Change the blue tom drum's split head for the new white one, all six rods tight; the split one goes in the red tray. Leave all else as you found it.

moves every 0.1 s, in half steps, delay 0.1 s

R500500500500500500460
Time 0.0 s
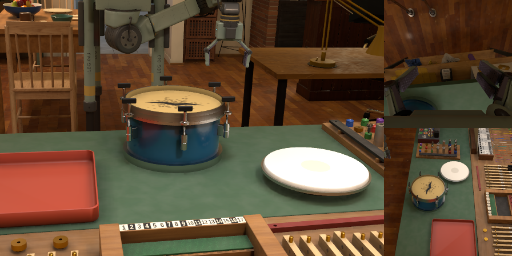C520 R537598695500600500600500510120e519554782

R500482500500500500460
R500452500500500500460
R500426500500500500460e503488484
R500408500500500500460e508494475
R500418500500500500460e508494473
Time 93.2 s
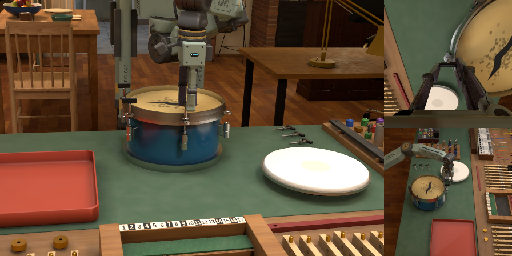C520 R506589556500600500473500596035e532546641

hold
hold
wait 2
R498500500
hold
hold
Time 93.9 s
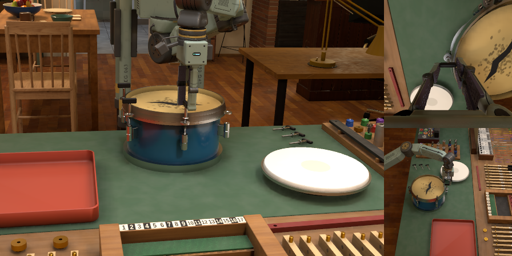C520 R506589556500600500472500596035e532546640

hold
R500476500
R500450500
R500434500
R500434502500502498500
R505448512500514498500
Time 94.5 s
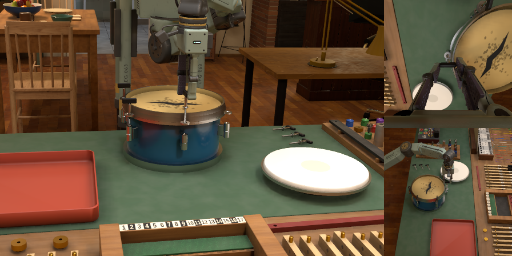C520 R506579556499600500472500596035e528543640

R508466524500530500500
R517484545500556500500
R522496561500578500500e562490552
R527500572500590500500e568494558
R527498576502594502500e566504558
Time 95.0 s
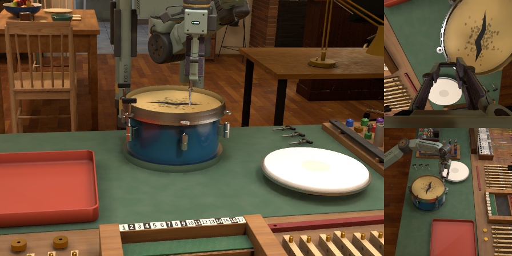C520 R510572566501600499518501598035e539540650

R527502578502598500500e564514558
R527502578502598500500e560518554
R527500578502598500500e556522552
R527500578502598500500e553526551
R527502576504596500500e547532547
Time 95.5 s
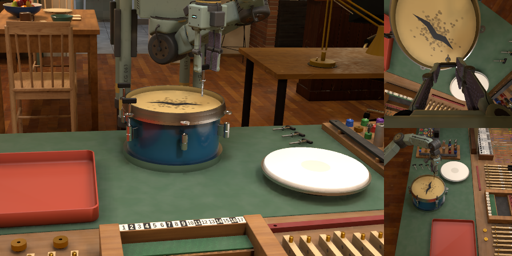C520 R517572587500600499587500549035e555545665

R527502576504598500500e545536545
R527500576502598500500e538518558
R529500578502598500500e533500574
R529502578502598500500e529504574
R531508578502594500500e527508578
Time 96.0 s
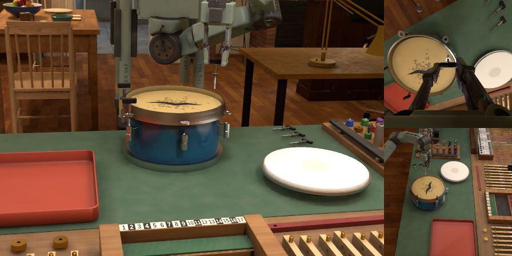C520 R524572607500600499593499463035e565549682

R537528578502582500500e528512588
R545546577502568500500e523508605
R551566571502544502500e519516603
R552580557e520538585
R551590547502504500500e513534579
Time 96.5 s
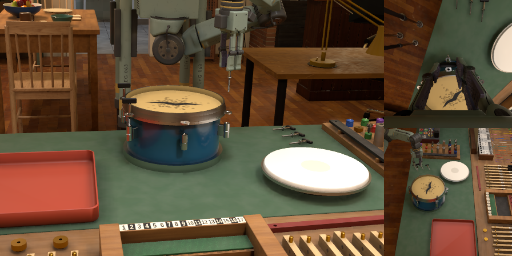C520 R535584626500600500556500417035e571554706

R547596543e507530578
R536592534e506532560
R524590522e509542540
R513576509e509540519
R502554502e507528508
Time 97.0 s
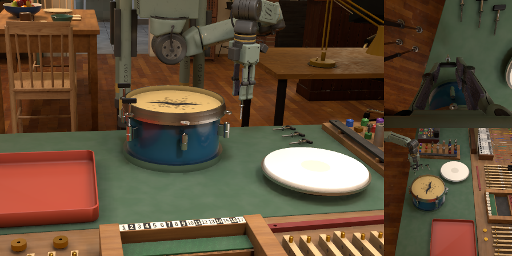C520 R545608635500600500556500417035e573564720

R500536500e504516504
R500524500
R500512500
hold
hold
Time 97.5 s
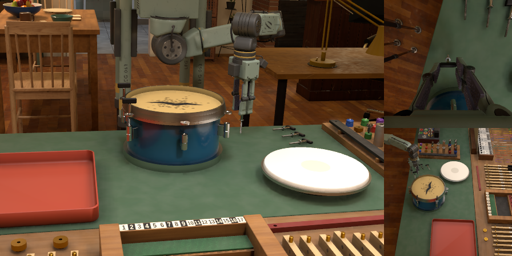C520 R545616635500600500556500417035e574566720

R506500504
R515500509
R521502515
R525506516
R529512520
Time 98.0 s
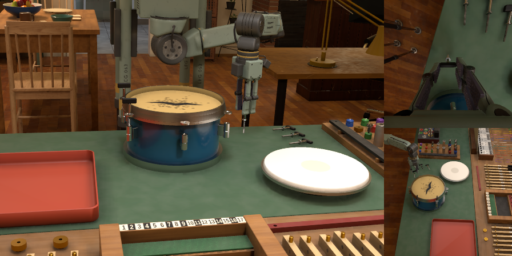C520 R549616638500600500556500417035e574568724

R534518522
R532526522e496518534
R530534522e494516532
R527538518
R525534516
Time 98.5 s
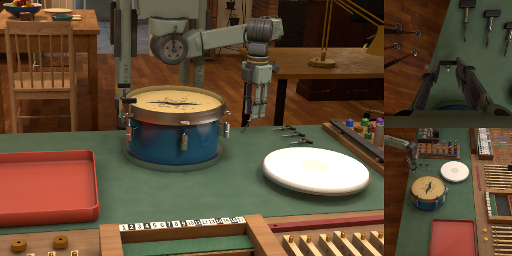C520 R557622643500600500556500417035e572572732

R521536513
R515536511
R511534507
R506532506
R504522502
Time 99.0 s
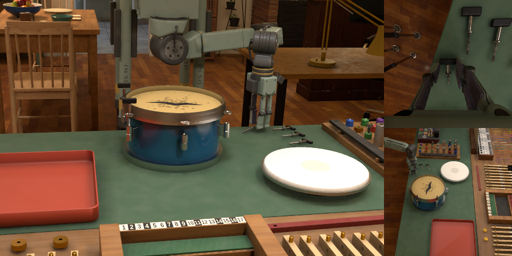C520 R561631646500600500556500417035e572578735

R502512502500500500510
hold
R500502500
hold
hold
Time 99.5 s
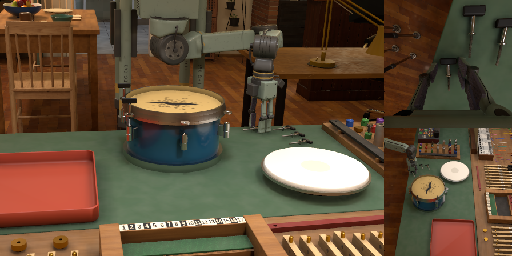C520 R561633646500600500556500417045e572579735

hold
R500472500e498478500
R498442498e498464496
R487416489e499450486
R475404480
R464400470
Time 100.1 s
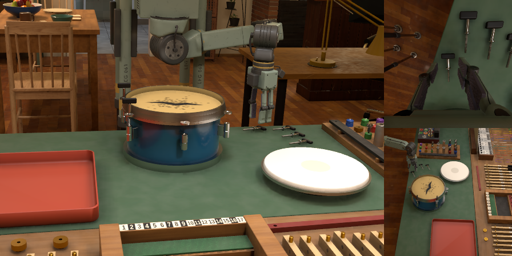C520 R559620645500600500556500417045e572570732

R458402465e501444448
R455406463e496440446
R453408461500500500481e492438444
R445414460500502500500e488440441
R433426458500504500500e486444437
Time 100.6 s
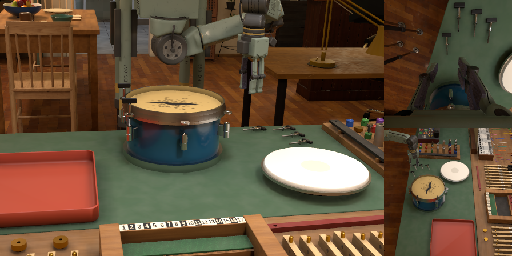C520 R548594635500600500556500417041e570554718

R417452459500508500500e488456435
R401472458500510502500e487462429
R395490459500512502500e485470427
R395498461500514500500
R395500463500514500500e490502406
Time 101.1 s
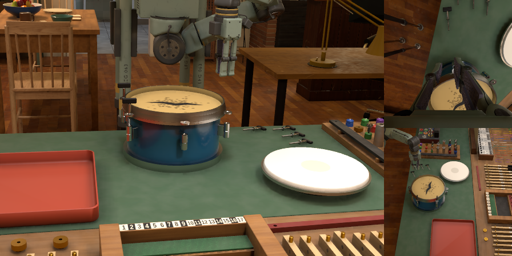C520 R524585625500600500549500413026e566544699

R393500461500514502500
R395502461498514502500
R395500463498514500500e469506398
R393500463500514500500
R395502461500514502500
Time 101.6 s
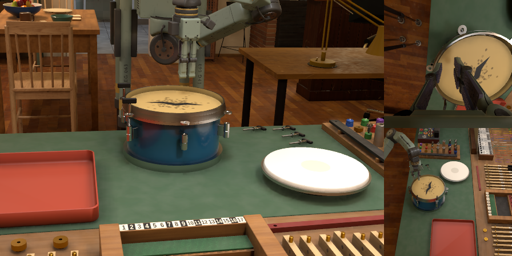C520 R496585615501600500537500407026e559545672

R395500463498514502500e446500409
R397500465498514502500e442512406
R403500464500514500500
R414500470500510500500
R432500476498508502500
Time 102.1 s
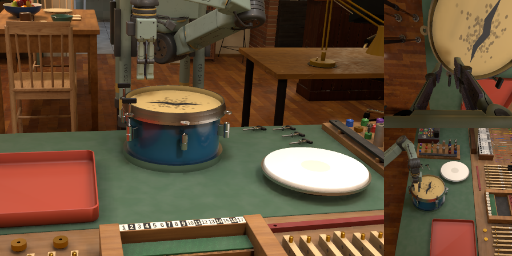C520 R469585605501600501525501403026e542545649

R457500485498506502500
R479500491
hold
hold
hold
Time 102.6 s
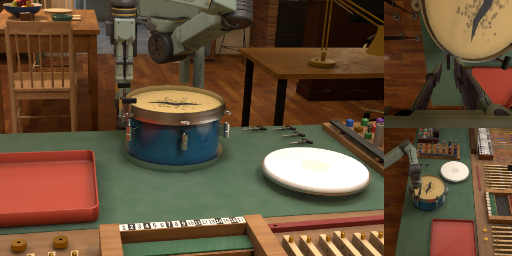C520 R461585603500600500522500402026e538545645

hold
hold
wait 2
R502516500500500500497e502502502
R502534498e506508502
R502538498
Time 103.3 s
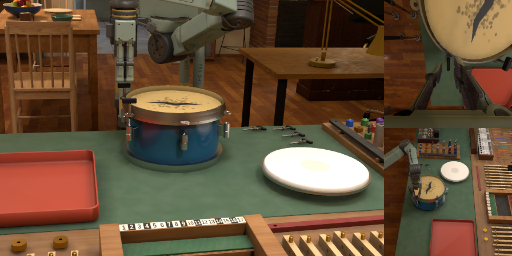C520 R461588602500600500522500402026e539546645

R500530500
R500516500
hold
hold
R500500500500500500477
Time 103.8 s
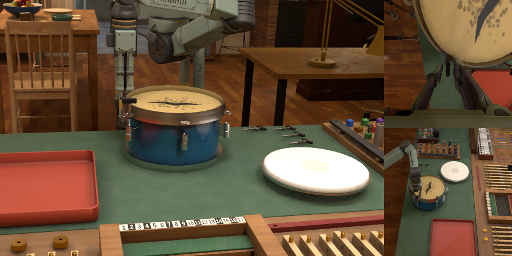C520 R461592602500600500522500402023e539548645

hold
hold
hold
hold
hold
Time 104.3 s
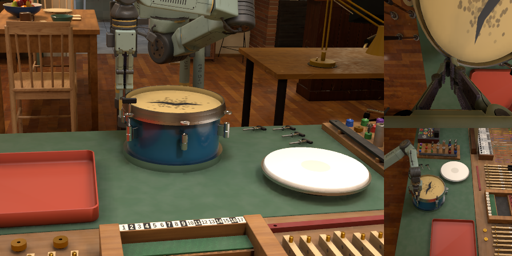C520 R461592602500600500522500402007e539548645

hold
hold
R500500500500476500500e500502498
R500500500500432500500e500502498
R500500500500398500500e500506496
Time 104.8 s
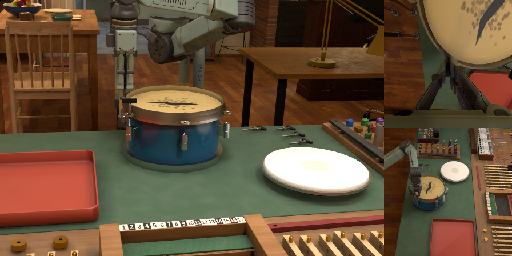C520 R461592602500600500542500409007e539548645

R500500500500386500500
R500500500500386500500e500500500
R500500500500386500500e500500500
R500500500500386500500e500506496
R500500500500388500500e500504498
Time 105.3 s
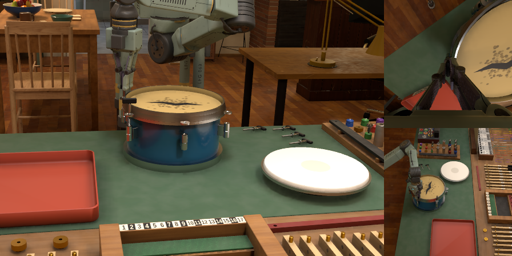C520 R461592602500600500599500489007e539548645

R500500500500388500500e500502500
R500500500500386500500e500496502
R500500500500384500500e500496502
R502500500500386500500e502504498
R502500500500410500500e502506498
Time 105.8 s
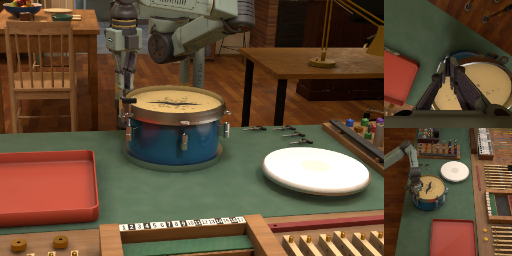C520 R461592602500600500562500578007e539548644

R502500500500454500500
R500500500500488500500
hold
hold
R502500500500500500540
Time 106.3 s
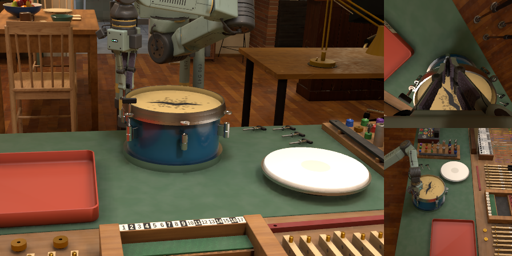C520 R461592602500600500545500589007e539549644

R502500500500500500540
R502502500500500500540
hold
hold
hold
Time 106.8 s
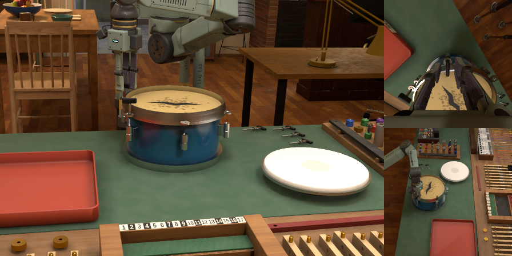C520 R461592602500600500545500590039e539549644

hold
hold
R512500499500504500500
R536500500500508500500
R545500507500512500500
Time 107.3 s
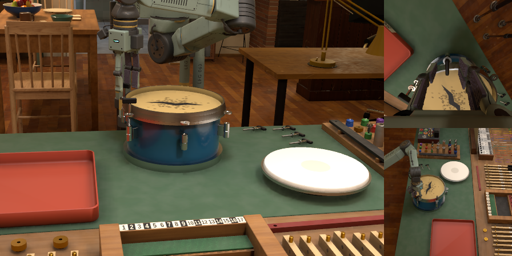C520 R465592602500600500547500588048e542550646

R533498516500514500500
R522500527500514500500
R524500534500514500500
R518500537502514500500
R504500528502514500500
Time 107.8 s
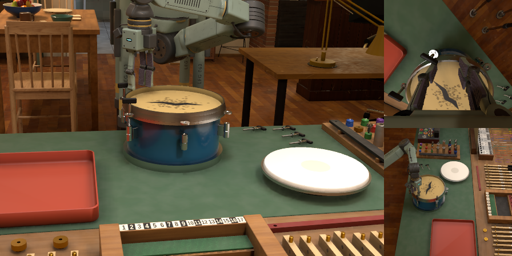C520 R472592609500600499558501582048e549553651

R479500523502514500500
R460500531500512500500
R455500523500514500500
R466500500500514500500
R474500478502514500500
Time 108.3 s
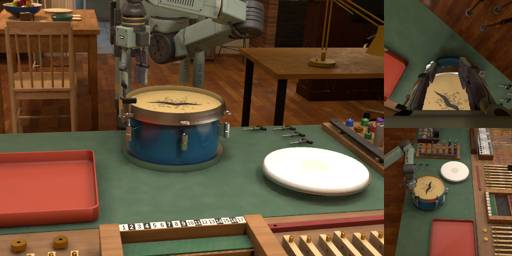C520 R464592614500600500567500574047e545552648

R474502464500514500500e470498474
R481502461500512500500
R498500468500512500500
R522500466500514500500
R539500455498514500500
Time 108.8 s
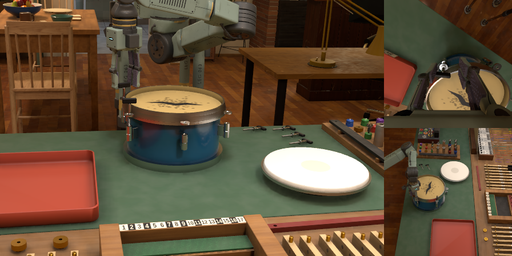C520 R462592605500600501576500565048e541554643

R544500463498512500500
R537500488500512500500
R533500512500514500500
R536500524500514498500
R530500526500512498500e526502524
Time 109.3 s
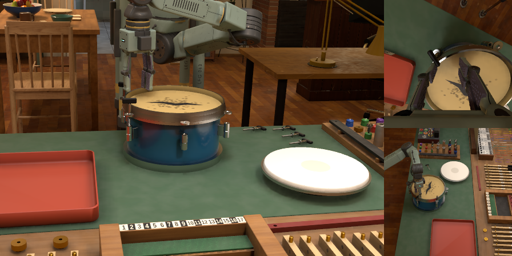C520 R472592603500600500583500555048e547558646

R512500525500512500500
R490500531500514500500
R475500544500514500500
R466500538500514500500
R469500514500514500500
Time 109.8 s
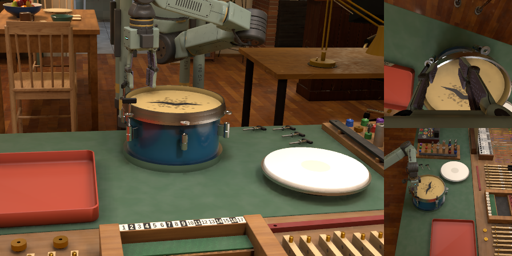C520 R470592612500600499589500545048e548558648

R469500488502514500500
R462500476502514500500
R468500472500514500500
R486502471500514500500
R505500462500512500500e494490498
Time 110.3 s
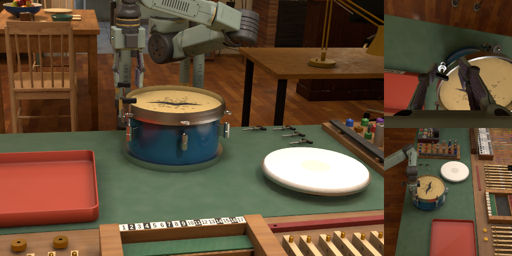C520 R463592607500600500594500533048e542558641

R518500445500512500500e497474508
R527500450498512500500e503482510
R528500474498514500500e513500511
R534500498498514500500
R543500507500512500500
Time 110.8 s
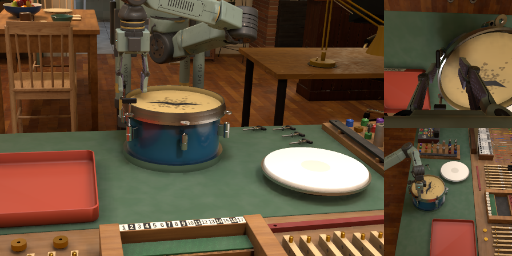C520 R469592598500600500598500521048e543556644

R539500513500512500500
R521500519500514500500
R502500532500514500500
R493500551500514498500
R485498549500514500500
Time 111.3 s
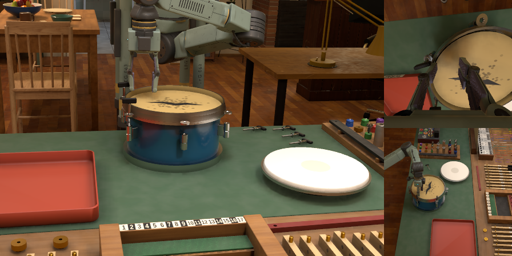C520 R474592605500600500600500509048e549559648

R478498524500514500500
R468502500502514500500e479492481
R457502493502514500500
R460500495500510500500
R476500498500506500500
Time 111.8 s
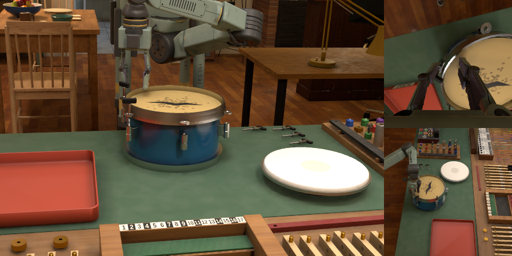C520 R465592608500600500600500497048e544557644

R494500498
hold
hold
R499500486500504500500
R496500472500510500500
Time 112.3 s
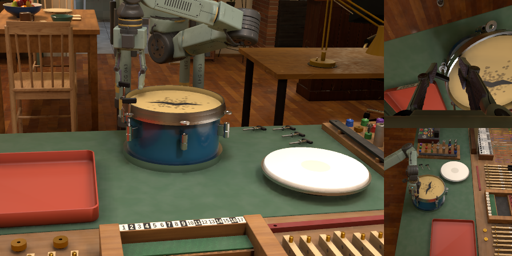C520 R464592607500600500600500495048e543558643

R497500450500512500500e481494487
R500500440500512500500e480478493
R511500455498508500500e490478503
R525500478e511494511
R540500493e525506518
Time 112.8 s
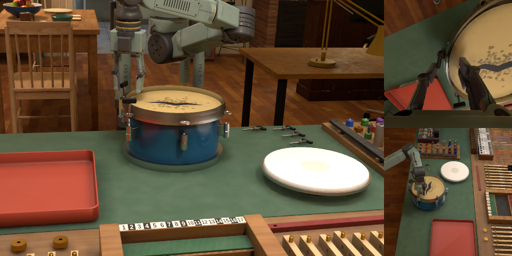C520 R466592596500600500599500487048e540555642

R548500499e530504524
R537500512
R520500525
R507500546
R502500560
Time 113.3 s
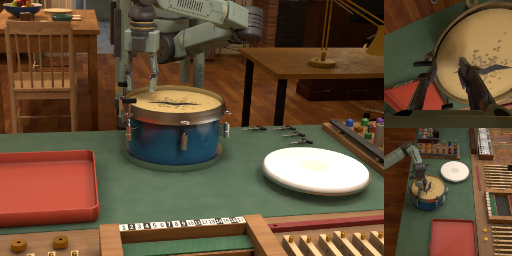C520 R474592600500600499599500487048e547556647

R491500547
R475500522
R460500505
R452500501
R454500501e470486478
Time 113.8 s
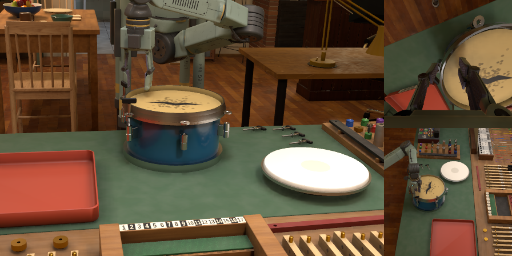C520 R467592607500600500599500487048e545555646

R464500498500502500500e477488483
R479498491500516500500e483500485
R489496483500534500500e485510483
R492494476500546500500
R492494474500550500500
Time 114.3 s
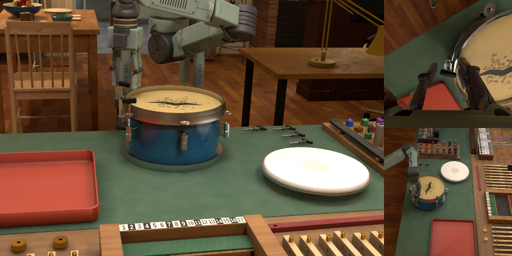C520 R461591604500600500594500467048e540555641

R495496480500540500500
R497496486500528500500
R500498494500514500500
hold
R498500500
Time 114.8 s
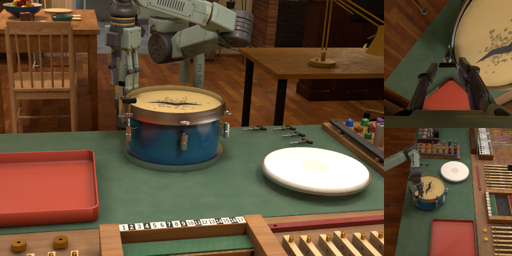C520 R460591601500600500584500446048e538558638

hold
hold
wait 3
R500500500500496500500
R500500500500492500484
hold
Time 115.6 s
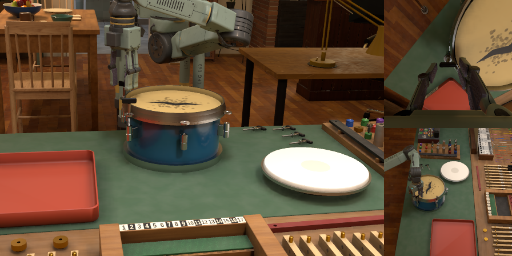C520 R460591601500600500586500449048e537557638

hold
hold
hold
hold
R500500500500492500500
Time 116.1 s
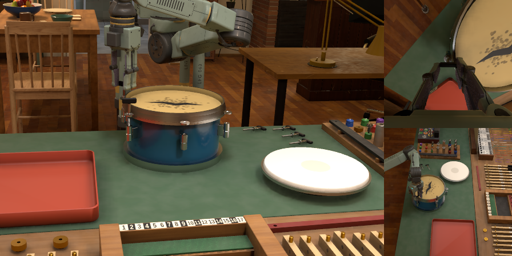C520 R460591601500600500586500449035e537557638

R502500500500460500496e505482512
R506500500500424500500
R506500500500404500500e508462524
R506500500500402500500
R506500502500400500500
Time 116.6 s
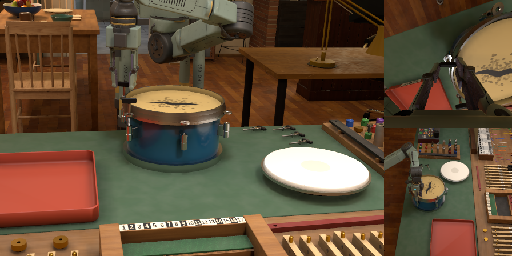C520 R461591601500600500599500511035e538550643

R506500502500400500500e505478518
R506500504500398500500e505486514
R504500504500400502500e506500506
R504498504500400500500e504500504
R502498506500400500500e504502502
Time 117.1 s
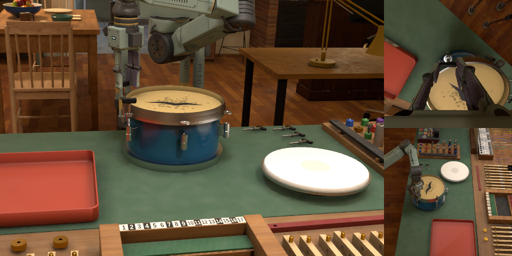C520 R463590602500600500553500585035e540547645

R502494506500398500500e502494506
R500490506500400500500
R500492504500434500500
hold
R500500500500496500500
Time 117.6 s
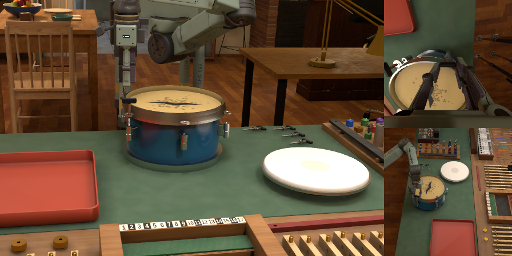C520 R463589603500600500489500599035e540544648

hold
R500496500
R500476500
R500452500
R500436500
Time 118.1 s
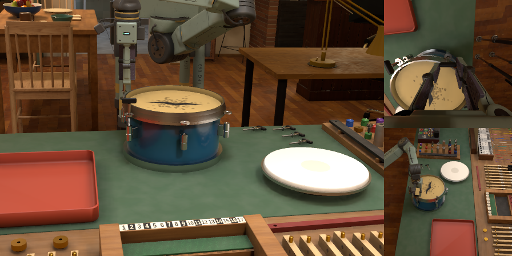C520 R463584603500600500489500599035e539542648

R502434502500502500500
R514448501500514500500
R530468504500532500500
R555486506500558500500e535528512
R575496511500580500500e549546515
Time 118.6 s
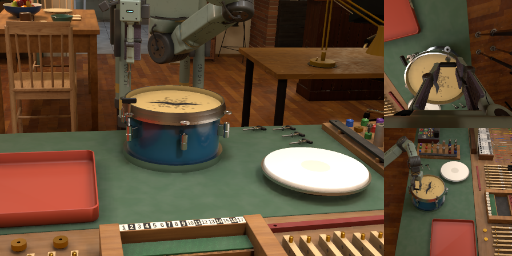C520 R469573604500600499512501599035e541542650

R589500512500594500500e555552520
R591502514502598498500e553528539
R593502514502598498500e550508555
R591500514500598498500e546502561
R593500512500600498500e545500567
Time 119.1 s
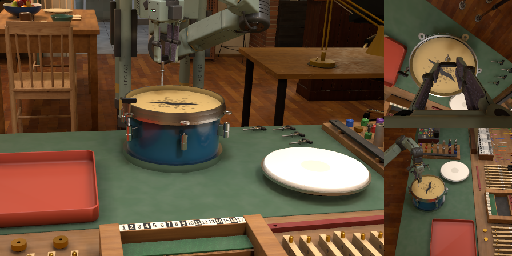C520 R493573607499600500584501554035e555549661

R591500512500600498500e537494568
R591500514500600500500e532498564
R591500514500600500500e528500562
R593500512500602498500e524496565
R593502514500602498500e522502559
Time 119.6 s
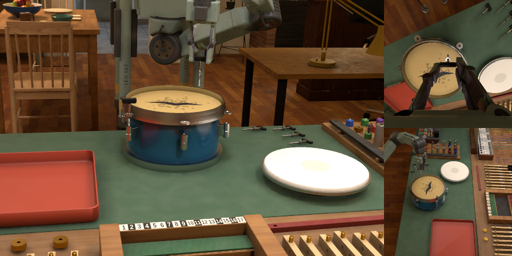C520 R518573610499600500594501466035e564549679

R593514516500594498500e522508557
R596532520500584498500e522512565
R582558525500558498500e524522565
R568580528500532500500e523524571
R556594526500514500500e520530563
